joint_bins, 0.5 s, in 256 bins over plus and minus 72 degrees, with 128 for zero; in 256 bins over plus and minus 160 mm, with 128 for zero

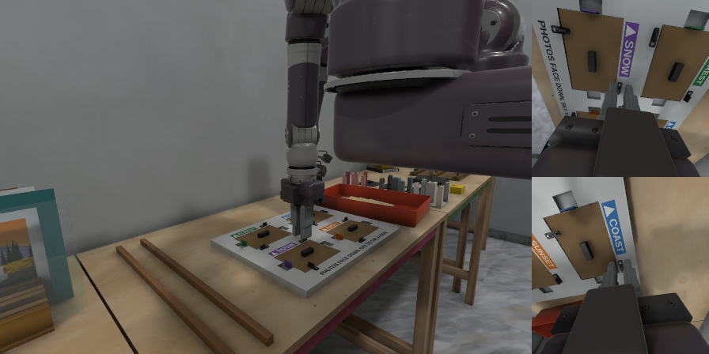R joints 0 64 10 91 0 15 -86, 468 -187 41, -1 0 -100, 100 -6 -1, 16. L joints -36 45 38 91 -3 6 125, 333 -6 41, -1 1 -100, 100 -7 -1, 15. Torso joints 763. Base. Camera -60 475 300, 71 -67 -20, -69 -72 -3

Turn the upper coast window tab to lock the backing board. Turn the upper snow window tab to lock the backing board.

128 130 128 126 128 128 125 42 128 131 128 127 134 126 126 42 128 128 128 128
